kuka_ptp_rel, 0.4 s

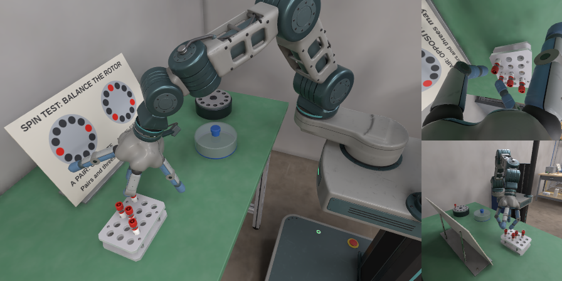R joints 9 -63 31 86 13 39 -75, 586 374 112, 37 21 -90, -49 87 0, 28, tips 0 -23 157, 124 0 138, 0 23 157, -124 0 138. Torso joints 587. Camera 218 687 610, 33 -68 -65, -91 -40 -4

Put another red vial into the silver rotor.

PTP_REL {A1 3.46, A2 -3.94, A3 3.45, A4 -1.23, A5 -0.16, A6 -2.14, A7 0.94}
GRIP(27.8)
SET_torso({t1 1.6})
